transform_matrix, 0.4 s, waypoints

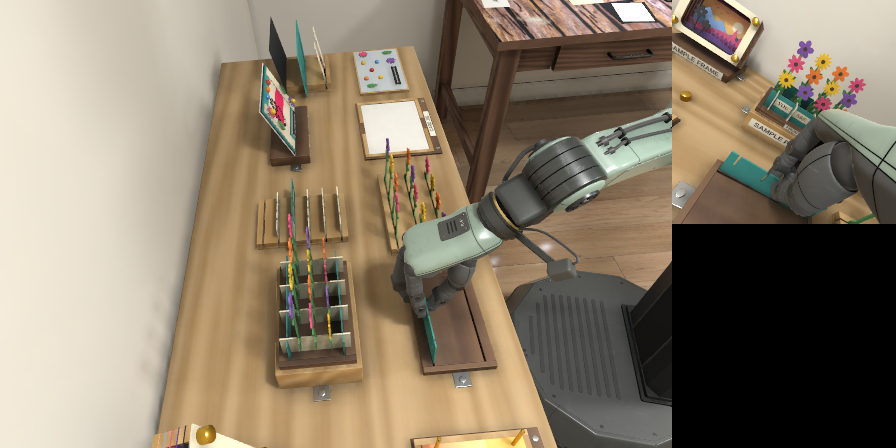R 513 323 57, 8 8 -99, 98 19 9, 0, tips 20 47 148, 31 62 151, 9 64 150, -14 51 68. Base. Camera 532 702 658, 18 -63 -75, -98 -21 -6
matrix: -0.198 0.977 0.079 0.513 0.978 0.191 0.085 0.323 0.068 0.094 -0.993 0.057; gripper: 0.000; thumb: 0.020 0.047 0.148; index: 0.031 0.062 0.151; middle: 0.009 0.064 0.150; ring: -0.014 0.051 0.068
base: 0.000 0.000 0.000

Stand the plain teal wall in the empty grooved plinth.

matrix: -0.200 0.976 0.087 0.512 0.980 0.197 0.037 0.326 0.019 0.092 -0.996 0.049; thumb: 0.022 0.063 0.143; index: 0.029 0.053 0.147; middle: 0.008 0.057 0.146
